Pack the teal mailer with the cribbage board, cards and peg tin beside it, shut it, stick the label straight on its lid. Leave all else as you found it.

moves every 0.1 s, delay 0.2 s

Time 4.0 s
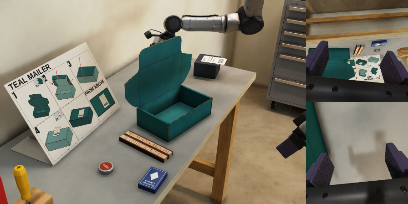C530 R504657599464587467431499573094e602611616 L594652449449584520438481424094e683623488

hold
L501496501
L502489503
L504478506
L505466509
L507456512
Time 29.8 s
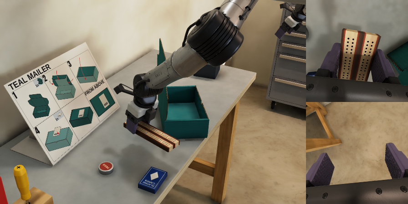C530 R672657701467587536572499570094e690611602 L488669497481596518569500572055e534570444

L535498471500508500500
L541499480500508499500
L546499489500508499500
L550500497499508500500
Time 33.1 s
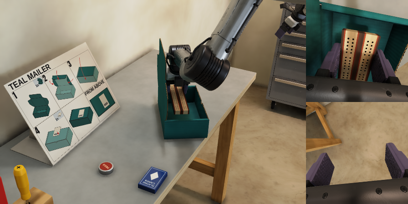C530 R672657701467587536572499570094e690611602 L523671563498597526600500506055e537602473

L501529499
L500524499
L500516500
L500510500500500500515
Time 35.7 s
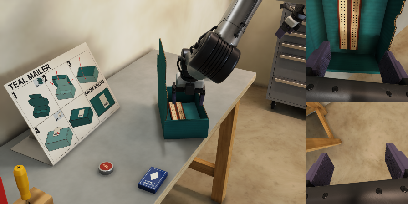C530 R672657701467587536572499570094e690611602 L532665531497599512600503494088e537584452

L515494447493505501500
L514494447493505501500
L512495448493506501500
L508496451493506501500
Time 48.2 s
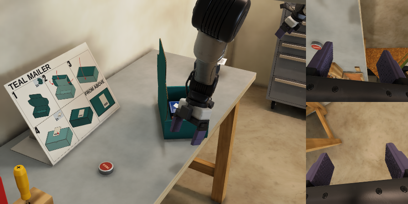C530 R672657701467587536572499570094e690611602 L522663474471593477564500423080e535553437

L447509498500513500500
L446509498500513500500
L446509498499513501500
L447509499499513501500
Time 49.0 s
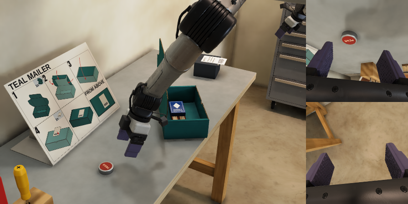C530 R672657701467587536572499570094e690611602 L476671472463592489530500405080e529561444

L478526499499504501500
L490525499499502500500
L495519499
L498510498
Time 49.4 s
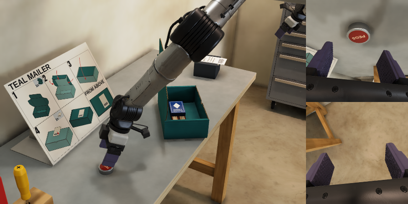C530 R672657701467587536572498570094e690611602 L462680471462592492520500402080e525571452

hold
L501500500
hold
L500501500
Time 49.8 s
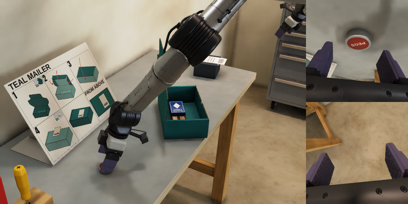C530 R672657701467587536572499570094e690611602 L461683471462592492520500402080e524575456

L499506500
L497511500
L497513500
L497513499
L497510499
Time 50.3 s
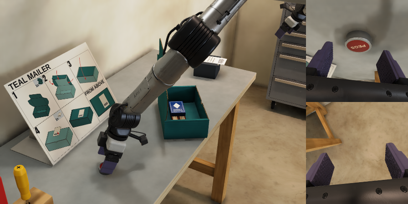C530 R672657701467587536572499570094e690611602 L461685471462592492520500402080e524577458

L498507500
L499504500
hold
hold
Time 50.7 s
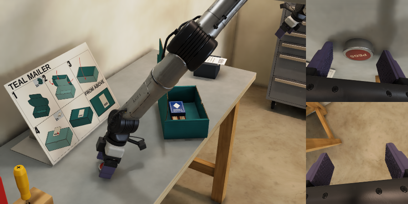C530 R672657701467587536572499570094e690611602 L460690471462592492520500402080e524581462

L500500500500500500460
L500500500500500500460
L500500500500500500460
L500500499500500500460
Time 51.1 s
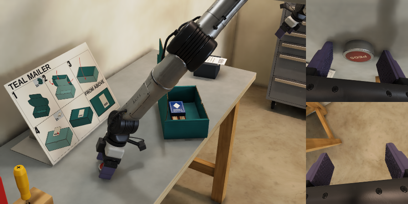C530 R672657701467587536572499570094e690611602 L460691471462592492520500402080e524582462

L500500500500500500460
L500500500500500500460
L500500500500500500460
L500500500500500500490
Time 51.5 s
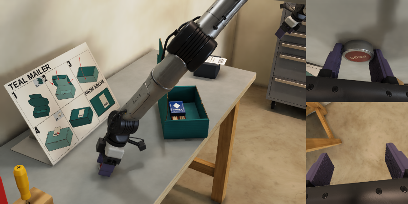C530 R672657701467587536572499570094e690611602 L460691470462592492520500402050e524582462

L500500500500500500490
L500500500500500500490
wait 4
L500493500
L500485500
L500472499
L502462500
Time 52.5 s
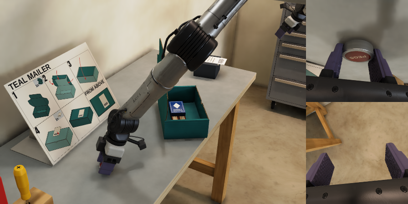C530 R672657701467587536572499570094e690611602 L460690471462592492520500402048e524581461

L508461500500498500500
L516467502500496500500
L529477504501494500500
L540487505501493500500
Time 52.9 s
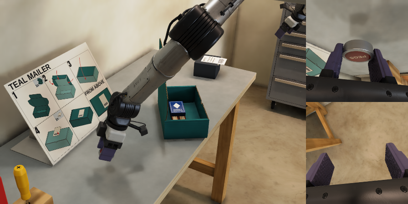C530 R672657701467587536572499570094e690611602 L461675470462592492521500402048e524569452

L549494505500491500500
L552498506500489499500
L553499506500489499500
L554500506500489500500
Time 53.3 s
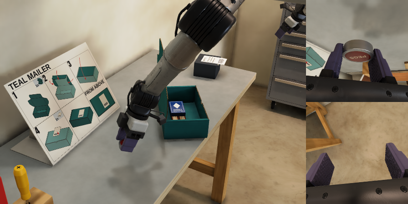C530 R672657701467587536572499570094e690611602 L477668472463592488531500405048e529560444

L554500506500489500500
L554500506500489500500
L553499506500489499500
L551499507500490499500e504504499
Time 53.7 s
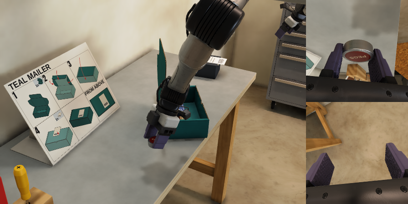C530 R672657701467587536572499570094e690611602 L500668475465592482546500411048e533558440

L547499511500490500500
L540499516500489500500
L533499520500489499500
L525499525500489500500
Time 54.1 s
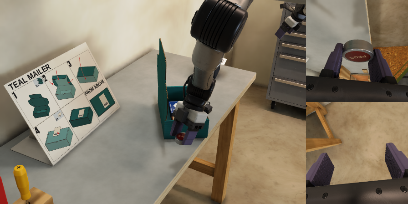C530 R672657701467587536572499570094e690611602 L522667478468592477559500419048e535560439

L515499531500489500500
L508499537500489500500
L499498542500490500500
L493498546500490500500
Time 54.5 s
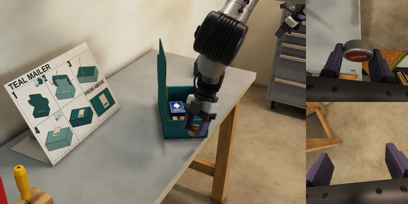C530 R672657701467587536572499570094e690611602 L533667489473592472572500430048e537569442

L489498550500489500500
L487498551500489500500
L486498550500490500500
L487498545500491500500
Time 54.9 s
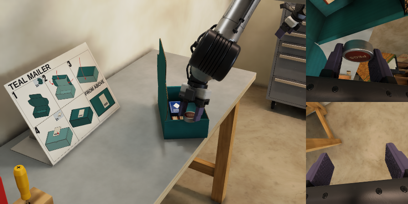C530 R672657701467587536572498570094e690611602 L530666511479592468583500445048e537583452

L491499534500493500500
L495499521500496500500
L497500509500498500500
hold
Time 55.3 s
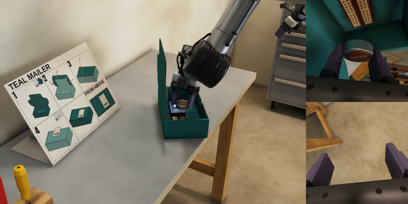C530 R672657701467587536572498570094e690611602 L526665528483592465589500455048e535596466

L500500500
hold
hold
L500504500
L500510500
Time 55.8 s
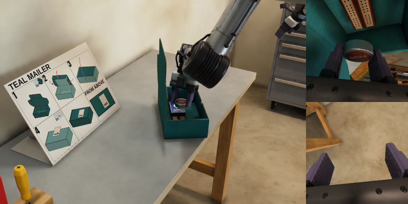C530 R672657701467587536572499570094e690611602 L525665529483592465590500456048e535597468

L500519500
L500526501
L500529501
L500529501
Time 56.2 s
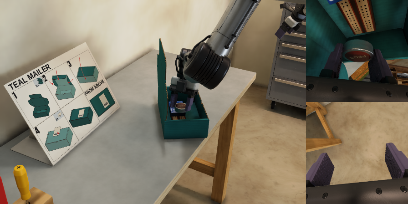C530 R672657701467587536572499570094e690611602 L525671529483592465590500456048e535598469

L501525500
L501519500
L500513500
L499508500500500500516
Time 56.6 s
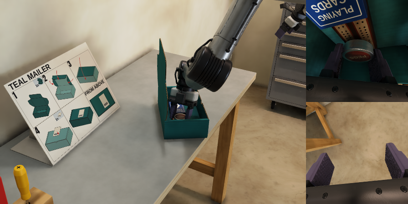C530 R672657701467587536572498570094e690611602 L525683530483592465590500456048e538603473

L500504500
hold
hold
hold
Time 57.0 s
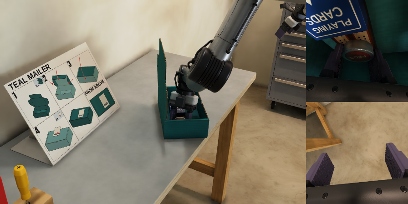C530 R672657701467587536572499570094e690611602 L525686530483592465590500456048e539604474

hold
hold
hold
L500494500
L500486500
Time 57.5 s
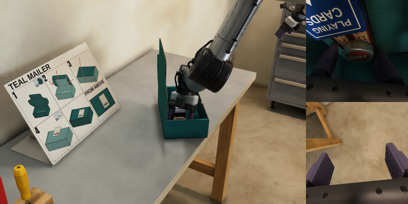C530 R672657701467587536572499570094e690611602 L525686530483592465590500456064e539604474

L499475500
L499466499
L500459500
L500457500500500500500e488485489
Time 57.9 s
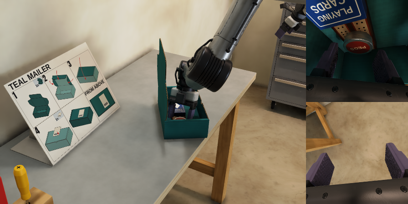C530 R672657701467587536572499570094e690611602 L525680530483592465590500456064e538602472

L500461500
L499469499
L500483499
L500494500
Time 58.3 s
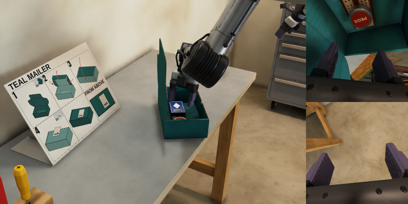C530 R672657701467587536572499570094e690611602 L525662530483592466590500456064e533596467

hold
hold
B499500501
B492500509
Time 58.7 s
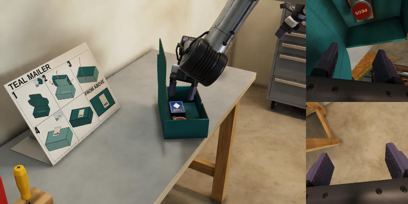C530 R672657701467587536572499570094e690611602 L525658530483592465590500456064e533595467

B478500525
B462500542
B450502555
B444504562
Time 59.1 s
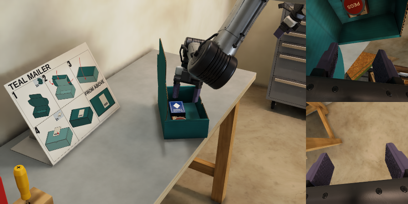C530 R669657700465587534568499573094e692611603 L531658523485592465592500460064e539595462

B444506563
B450509557
B460509546
B474506531
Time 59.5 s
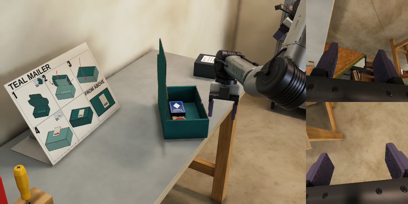C530 R664657694460587527554498584094e702611602 L560658494492592462597500477064e577595437

B490503513
hold
hold
hold
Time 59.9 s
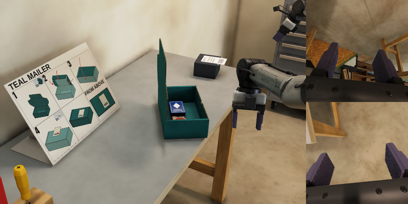C530 R662657689458587524548498588094e708611601 L574658482494592462599500485064e599595424

hold
hold
hold
hold
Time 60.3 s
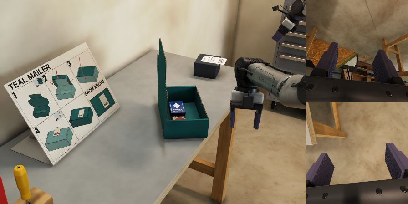C530 R661657690458587524548499588094e707611601 L572658483494592462599500485064e598595425

L500501500
R500505500e500505500 L500505500e500505500
R500513500e500513500 L500513500e500513500
R500519500e500520500 L500519500e500519500
R500519500e500520500 L500518500e500520500
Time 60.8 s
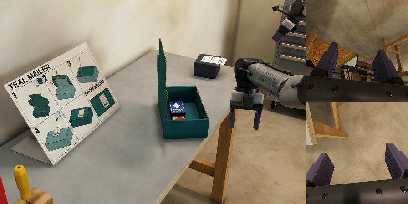C530 R661658690458587524548498588094e707612601 L572659483494592462599500485064e598595425

R500514500e500515500 L500513500e500515500
L500506500
hold
hold
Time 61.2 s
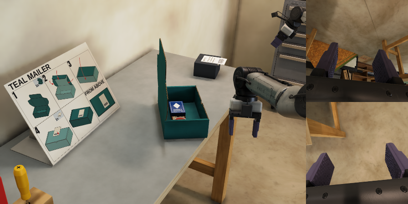C530 R661665690458587524548499588094e707620601 L572666483494592462599500485064e598603425

hold
hold
R493498498
R485496495
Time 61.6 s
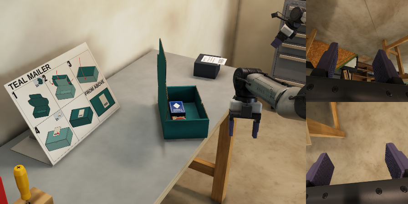C530 R661666690458587524548499588094e707620601 L572666483494592462599500485064e598603425

R472492490
R462488486
R455485483
R452485482
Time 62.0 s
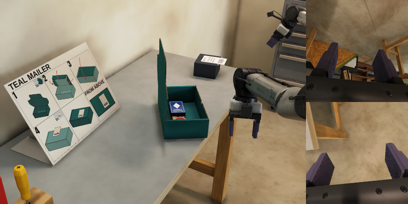C530 R652663687458587524548498588094e705622600 L572667483494592462599500485064e598603425

R451485482
R452485483e475511500
R452484483e465513496
R452485482e451515489
